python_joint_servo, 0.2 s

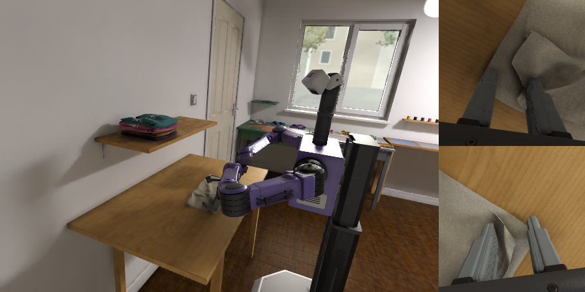R joints 90 52 74 120 28 101 88, 480 -211 19, 32 -23 -92, -70 -71 -7, 36. L joints 81 49 85 124 -93 -96 -53, 461 137 22, 34 2 -94, 32 -94 9, 36. Torso joints 644. Base. Camera 103 1086 638, 34 -89 -29, -92 -37 7
right.servo_j([1.572, 0.902, 1.298, 2.101, 0.488, 1.762, 1.531])
right.gripper.move(0.036)
left.servo_j([1.409, 0.856, 1.482, 2.158, -1.619, -1.677, -0.924])
left.gripper.move(0.036)
torso.move(0.644)
base.move(0.000, 0.000, 0.000)

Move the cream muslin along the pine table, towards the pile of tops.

right.servo_j([1.600, 0.923, 1.304, 2.127, 0.502, 1.783, 1.513])
right.gripper.move(0.040)
left.servo_j([1.434, 0.876, 1.487, 2.179, -1.585, -1.690, -0.926])
left.gripper.move(0.040)
